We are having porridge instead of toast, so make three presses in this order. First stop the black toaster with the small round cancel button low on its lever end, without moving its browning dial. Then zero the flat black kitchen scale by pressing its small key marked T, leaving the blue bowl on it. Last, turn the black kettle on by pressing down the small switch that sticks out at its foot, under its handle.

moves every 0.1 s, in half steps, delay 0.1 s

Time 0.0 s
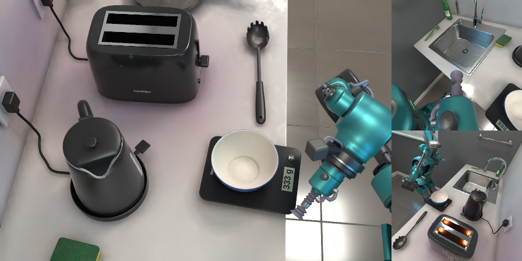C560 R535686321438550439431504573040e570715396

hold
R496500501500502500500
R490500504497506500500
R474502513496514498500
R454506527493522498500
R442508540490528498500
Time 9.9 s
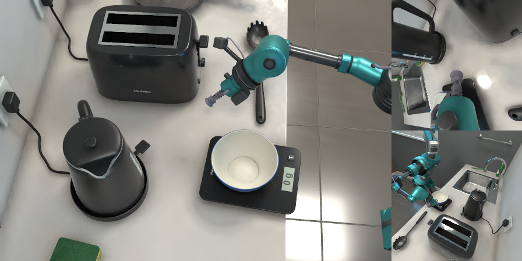C560 R495734405426566487530550581040e594719402

R414500452510516502500
R414512455513516502500
R417520458513516502500
R425528466511514500500e429504474
R436534478510514502500
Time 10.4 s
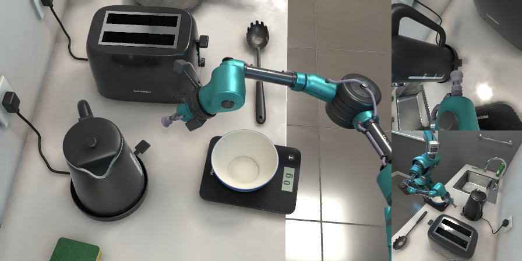C560 R471736392424565504542543580040e571723396

R455530490508512503500
R475522496507508502500
R490510498
hold
hold
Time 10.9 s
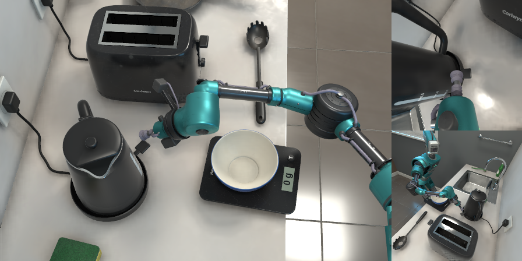C560 R462742390424564514547539579040e565724393

R496514501
R491530503
R487540504
R484542504
R487538501
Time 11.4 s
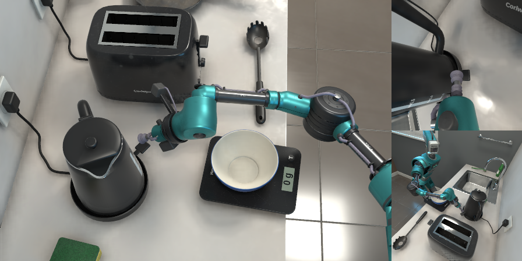C560 R460748391424564514547539579040e563727391

R490532501
R491522503
R496518501
R496514501
hold
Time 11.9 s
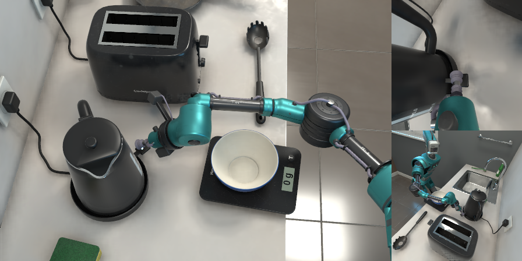C560 R458755391424564514547539579040e562730390

hold
R504490499
R510478499
R518458502
R528444504
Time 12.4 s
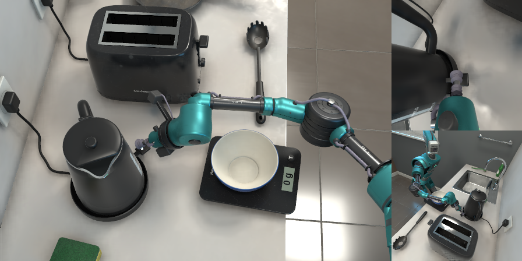C560 R459752391424564514547538579040e564728392

R542436510
R552436515
R550444516
R543454514
R529470511
